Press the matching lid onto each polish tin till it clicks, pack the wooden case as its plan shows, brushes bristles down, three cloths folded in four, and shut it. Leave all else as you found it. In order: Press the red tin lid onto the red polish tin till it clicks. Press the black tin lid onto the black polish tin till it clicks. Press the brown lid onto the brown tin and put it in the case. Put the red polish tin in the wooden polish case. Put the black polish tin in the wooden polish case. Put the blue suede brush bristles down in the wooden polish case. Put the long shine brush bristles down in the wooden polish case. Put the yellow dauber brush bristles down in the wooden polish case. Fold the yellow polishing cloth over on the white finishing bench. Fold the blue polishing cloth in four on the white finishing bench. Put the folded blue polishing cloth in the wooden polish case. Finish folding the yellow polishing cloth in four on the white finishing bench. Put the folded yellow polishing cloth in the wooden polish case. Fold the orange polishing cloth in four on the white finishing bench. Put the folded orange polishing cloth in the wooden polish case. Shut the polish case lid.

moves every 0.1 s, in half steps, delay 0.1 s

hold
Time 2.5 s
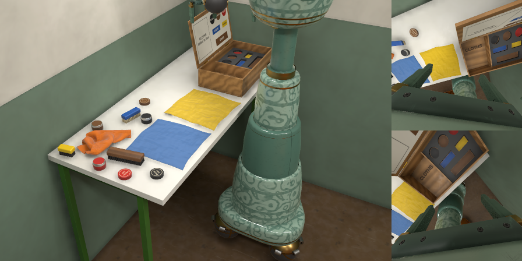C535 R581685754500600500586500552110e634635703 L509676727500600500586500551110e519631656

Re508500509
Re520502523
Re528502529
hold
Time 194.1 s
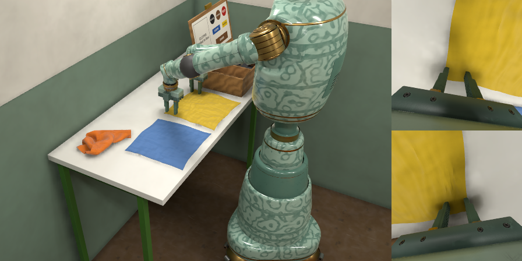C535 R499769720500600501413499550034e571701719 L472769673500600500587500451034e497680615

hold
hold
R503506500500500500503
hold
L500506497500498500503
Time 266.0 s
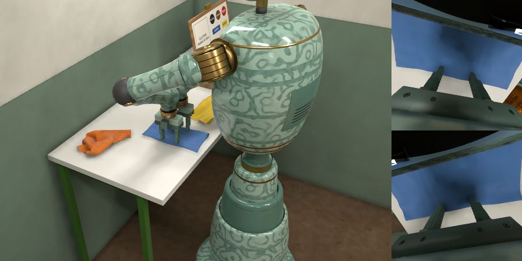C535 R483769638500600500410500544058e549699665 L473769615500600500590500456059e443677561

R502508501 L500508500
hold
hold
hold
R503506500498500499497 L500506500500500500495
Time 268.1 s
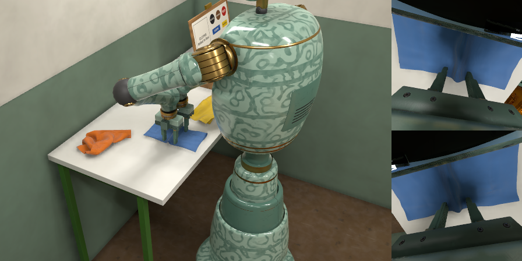C535 R483769638500600500410500544043e549699665 L473769615500600500590500455043e443677561

hold
L498506499
R503506500
R503506500501500498496 L498508499500500500496
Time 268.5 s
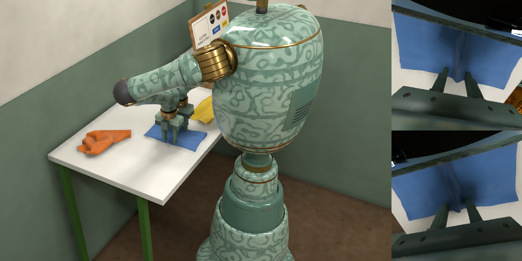C535 R483769638500600500410500544039e549699665 L473769615500600500590500456039e443677561

hold
R503508500 L498506499
hold
R502508501498500499495 L498506499500500500496
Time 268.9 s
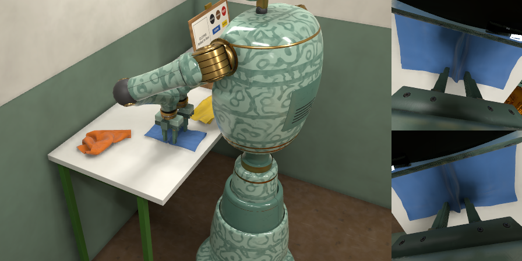C535 R483769638500600500410499544035e549699665 L473769615500600500590500456035e443677561

hold
R503506500
hold
R503506500500500500497 L500508497500500500495
R503508500 L500506497
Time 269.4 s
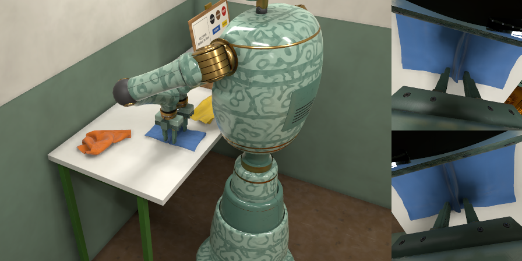C535 R483769638500600500410500544028e549699665 L473769615500600500590500456027e443677560

hold
hold
R502506501500500497495 L500508497500500500496
hold
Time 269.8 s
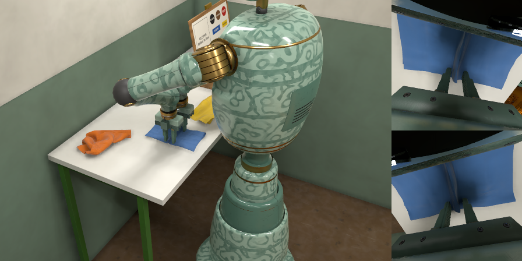C535 R483769638500600500410500544023e549699665 L473769615500600500590500456023e443677560

L498506499
R503508500
R503508500500502500496 L498506499500500500496
hold
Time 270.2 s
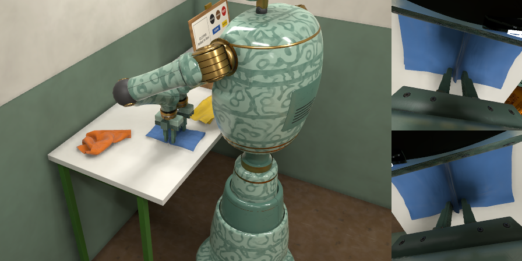C535 R483769638500600500410500544020e549699665 L473769615500600500590500456019e443677560

R503506500
hold
R503508500498500499495 L500508497500500500495
hold
L500506497
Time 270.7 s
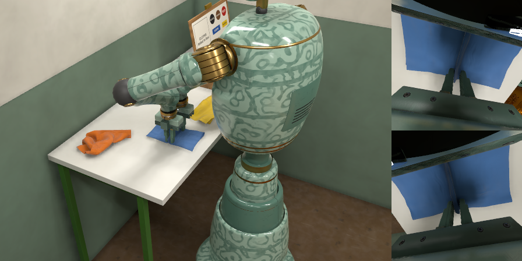C535 R483769638499600500410500544015e549699665 L473769615500600501590500456015e443677560

hold
R503508500501500498496 L498506499500500500496
hold
R503506500 L498508499
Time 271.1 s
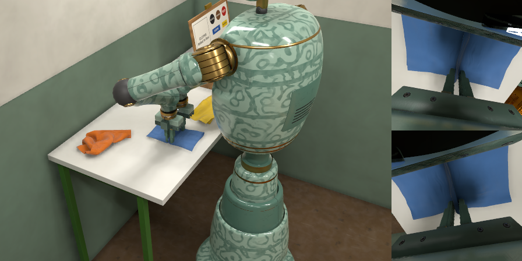C535 R483769638500600500410499544012e549699665 L473769615500600501590500456011e443677560

hold
R502508501498500499494 L500506497499500502494
R502508501498500499494 L498506499499500502494
hold
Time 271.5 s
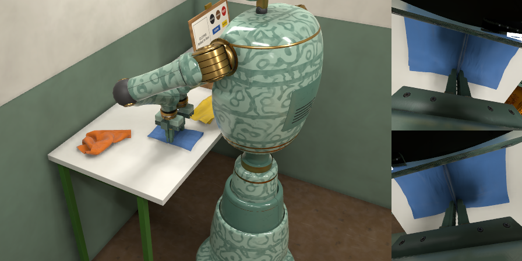C535 R483769638500600500410500544006e549699665 L473769615500600500590501455004e443677560

hold
R502506501
R502506501501500498490 L498508499498498499490
R502508501
L500506497500500500500
